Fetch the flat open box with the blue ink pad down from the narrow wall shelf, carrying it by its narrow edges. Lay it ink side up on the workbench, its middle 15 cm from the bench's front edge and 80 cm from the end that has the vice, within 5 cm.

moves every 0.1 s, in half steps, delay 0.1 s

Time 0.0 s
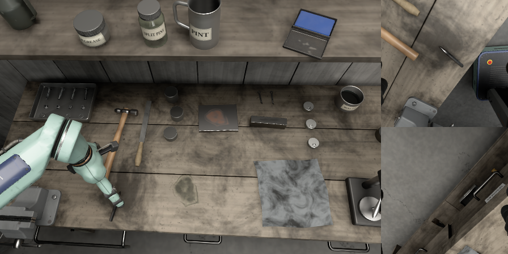C564 R506703217500600500447500585152t500408677i515590678m485590678e482622133 L430693306500600500553500415152t500592677i515409678m485409678e379613235

hold
L499502503500504500500t500496500i500504500m500504500
L502504508500508500500t500493500i500508500m500508500
L503506514500516500500t500490500i500510500m500510500
L506510520500522500500t500490500i500510500m500510500
L506512524500528500500t500491500i500510500m500510500
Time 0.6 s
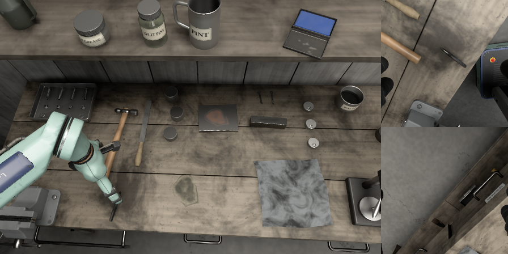C564 R506703217500600500447500585152t500408677i515590678m485590678e482622133 L430694308500600500546500411140t500583677i515419678m485419678e379614236

L506514528500532500500t500493500i500510500m500510500
L506516533500536500500t500494500i500510500m500510500
L506518533500538500500t500494500i500510500m500510500
L508520532502538499500t500493500i500511500m500511500
L508520532502538499500t500493500i500511500m500511500
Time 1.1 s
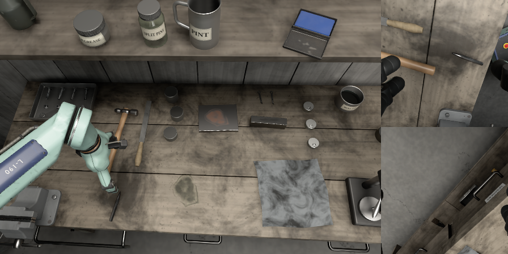C564 R506703218500600500447500585152t500408677i515590678m485590678e482622133 L432698316500600499517499401113t500571677i515435678m485435678e384618242

L506518533500538500500t500492500i500511500m500511500
L508520532500538500500t500492500i500511500m500511500
L508520532500538500500t500491500i500511500m500511500
L507520530502538499500t500491500i500511500m500511500
L507522530502538499500t500491500i500512500m500512500
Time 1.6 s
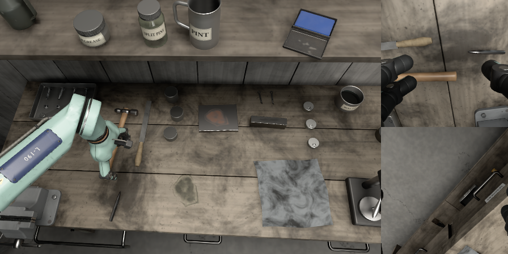C564 R506703217500600500447500585152t500408677i515590678m485590678e482622133 L434704325500600499482499402083t500558677i515452678m485452678e388625249

L507522530502538499500t500491500i500512500m500512500
L507524530500538500500t500491500i500512500m500512500
L507524530500540500500t500490500i500506500m500506500
L506524528500538500500t500490500i500506500m500506500
L506524528502538499500t500489500i500504500m500504500
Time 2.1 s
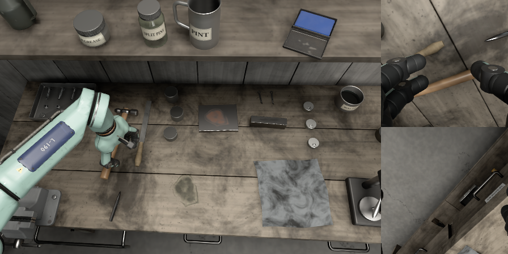C564 R506703217500600500447500585152t500408677i515590678m485590678e482622133 L436710333500600499449499414054t500544677i515467678m485467678e391632256

L506526528502538499500t500489500
L505526527501538502500t500495499i500504499m500504499
L506528524501538502500t500488496i500510497m500510497
L506530524500538500500t500497500i500501500m500501500
L505530522502538499500t500494499i500502500m500502500
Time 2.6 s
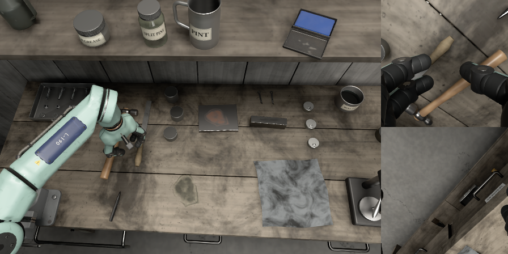C564 R506703218500600500447500585152t500408677i515590678m485590678e482622133 L438717340499600500423499437030t500529675i515476677m485476677e395640262

L505532522502538499500t500502501i500495501m500495501
L506532520500538500500t500502501
L503534519500538500500
L504536516500538500500
L503534514500538500500
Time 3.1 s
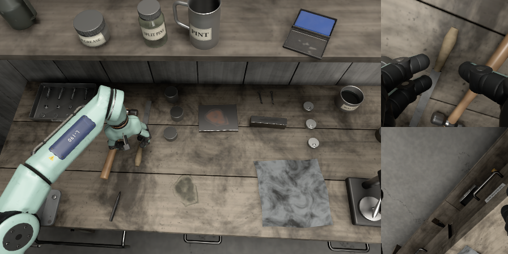C564 R506703218500600500447500585152t500408677i515590678m485590678e482622133 L439725345500600500406500467035t500530677i515472678m485472678e397649267

L504534512500538500500
L503534510502536499500
L501532506502532499500
L499528503500528500500
L501522502500522500500
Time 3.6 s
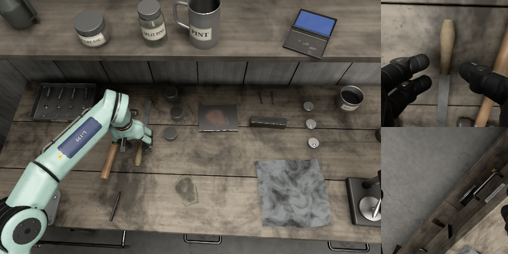C564 R506703217500600500447500585152t500408677i515590678m485590678e482622133 L440734348500600500400500499036t500530677i515472678m485472678e398655270

L501516502500516500500
L500508500500510500500
hold
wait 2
L499502498
L496506497
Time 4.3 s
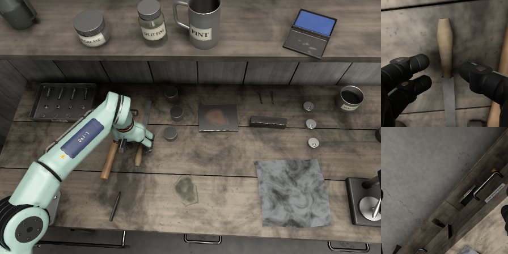C564 R506703217500600500447500585152t500408677i515590678m485590678e482622133 L440737348500600500400500509036t500530677i515472678m485472678e398656271

L496510497
L496510497
L498510496
L499510498
L499512498
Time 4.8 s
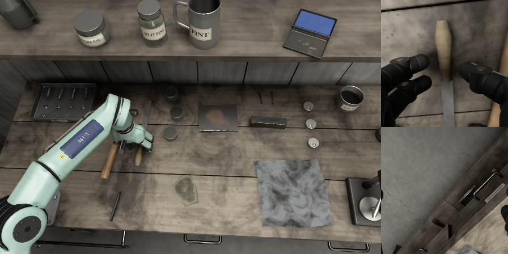C564 R506703218500600500447500585152t500408677i515590678m485590678e482622133 L439740347500600500400500509036t500530677i515472678m485472678e397656271

L500512500
L500510500
L500510500
L500510500
L500512500e490506503
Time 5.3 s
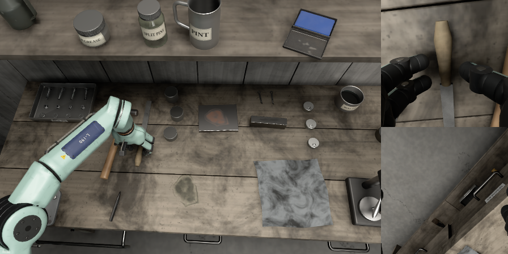C564 R506703217500600500447500585152t500408677i515590678m485590678e482622133 L439743347500600500400500509036t500530677i515472678m485472678e397657271

L500512500
L500512500
L502510499
L502510499
L499510498
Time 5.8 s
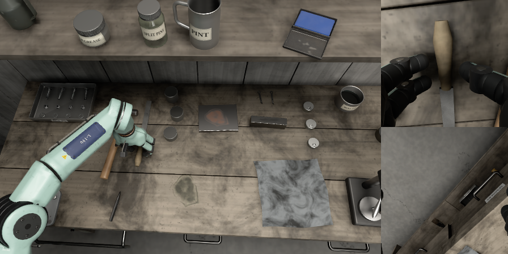C564 R506703218500600500447500585152t500408677i515590678m485590678e482622133 L439746347500600500400500509036t500530677i515472678m485472678e396658272

L499512498
L500512500
L500512500
L500510500
L500510500
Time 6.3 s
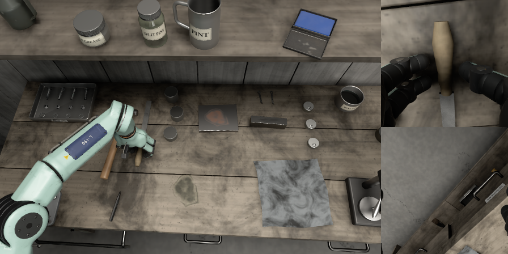C564 R506703217500600500447500585152t500408677i515590678m485590678e482622133 L439749347500600500400500509036t500530677i515472678m485472678e396659272

L500510500
L500500500
hold
hold
hold
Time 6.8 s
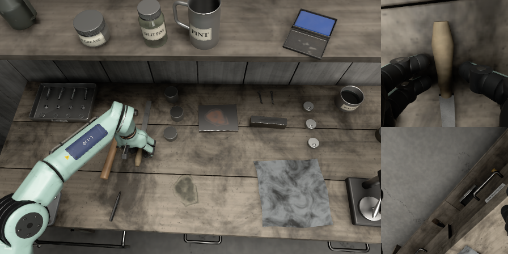C564 R506703218500600500447500585152t500408677i515590678m485590678e482622133 L439750347500600500400500509036t500530677i515472678m485472678e396660273

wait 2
Lt500498500i500501500m500501500
Lt500495500i500504500m500504500
hold
Lt500495500i500504500m500504500
L502500499t500495500i500504500m500504500
Lt500495500i500504500m500504500
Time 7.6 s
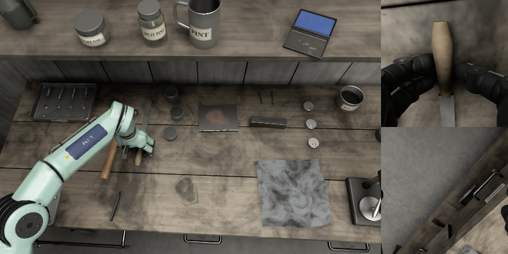C564 R506703217500600500447500585152t500408677i515590678m485590678e482622133 L439750347500600500400500509026t500525677i515476678m485476678e396660273

Lt500495500i500504500m500504500
Lt500495500i500504501m500504501
Lt500500499i500499500m500504500
Lm500505500
Lt500494498i500505499m500503499
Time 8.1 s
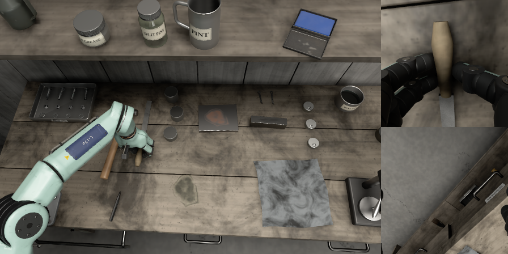C564 R506703217500600500447500585152t500408677i515590678m485590678e482622133 L439750347500600500400500509019t500522677i515478678m485481678e396660273

Lt500481494i500514496m500511496
Lt500471488i500522492m500519492
Lt500469485i500525490m500523490
hold
Lt500471485i500525489
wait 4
R500496500 L500496500
R500486500e500486500 L500486500e497484499
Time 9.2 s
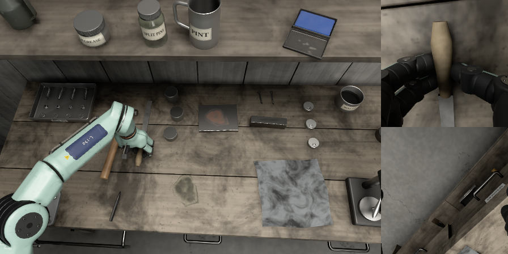C564 R506703217500600500447500585152t500408677i515590678m485590678e482622133 L439750347500600500400500509014t500518676i515480678m485482678e396660273

R500470500e500468500 L500468500e497466499
R499454498e500456500 L500452500e499452498
R499446498e497454499 L500442500e501448497
R500444500e497454499 L500442500e499448498
R500450500e500454500 L500448500e499450498
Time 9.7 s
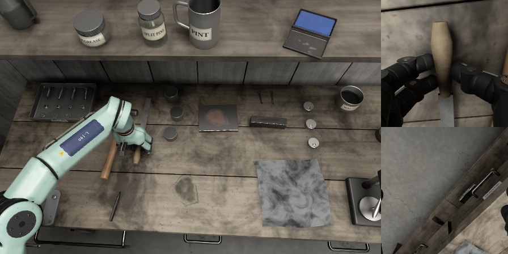C564 R506694218500600500447500585152t500408677i515590678m485590678e482614133 L439741347500600500400500509014t500518676i515480678m485482678e396651272

R499454498e500454500 L500452500e499452498
R502456499e500456500 L500454500e499452498
R502462499e500458500 L502460499e497456499
R499474498e503462501 L500472500502500499500e498462501
L500488500e497480504
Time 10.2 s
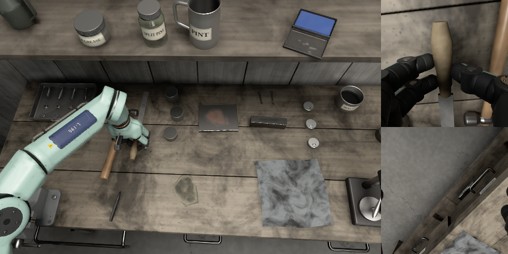C564 R506682218500600500447500585152t500408677i515590678m485590678e482602133 L439729347500600500400500509014t500518676i515480678m485482678e396639272

R500498500
hold
hold
hold
L506486490498498496500
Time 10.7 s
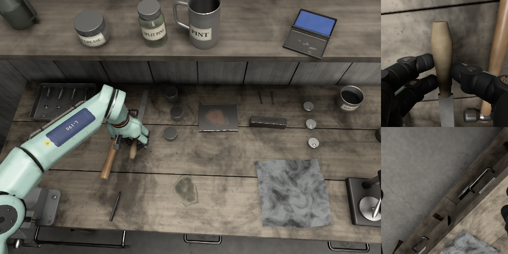C564 R506681218500600500447500585152t500408677i515590678m485590678e482599133 L439727347500600500400500509014t500518676i515480678m485482678e395637273

L513474482498496492500
L521460471497494486500
L528448463494490480500
L537434455490488473500
L544422451488486470500
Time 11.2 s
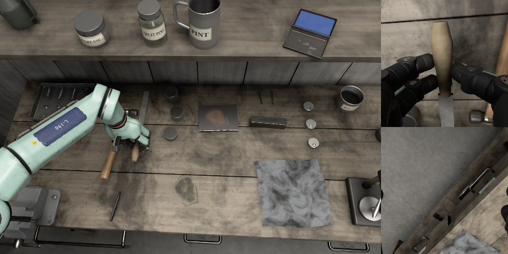C564 R506681218500600500447500585152t500408677i515590678m485590678e482599133 L443720341509600497401509504014t500518676i515480678m485482678e391630270

L548414449487484468500
L552410449487484468500
L554410453488484465500
L555408455488484465500
L553408460488484465500t500472486i500526489m500524489
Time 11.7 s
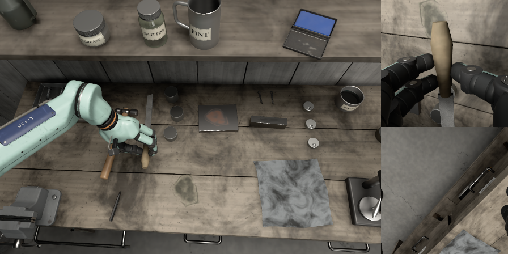C564 R506681218500600500447500585152t500408677i515590678m485590678e482599133 L457699328537592490407536489014t500518676i515480678m485482678e381618264

L556406461488484465500
L556406465487484466500
L557406467487484466500
L556406470488484465500
L557406472488484465500
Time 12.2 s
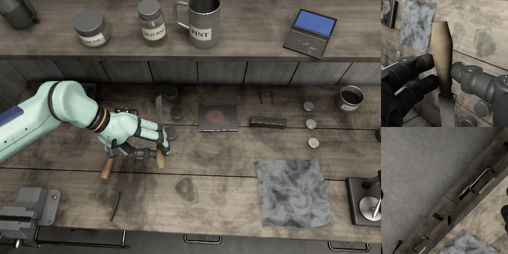C564 R506681218500600500447500585152t500408677i515590678m485590678e482599133 L472674319564576488425559470014t500518676i515480678m485482678e374609257

L557404474488484465500
L557406476488484465500
L558408478488484465500
L559406480488484465500
L560406481488484465500e488492490
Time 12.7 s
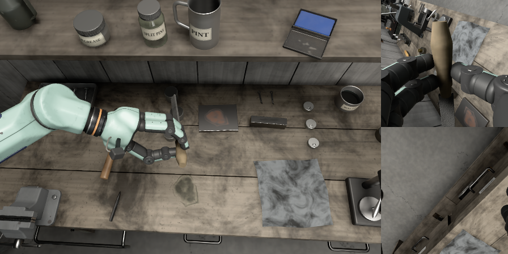C564 R506681218500600500447500585152t500408677i515590678m485590678e482599133 L488650312585552492451573453014t500518676i515480678m485482678e370603251

L561406483488484465500
L563406487488484465500
L565406490490484464500
L568408495490484464500
L569410502489482467500
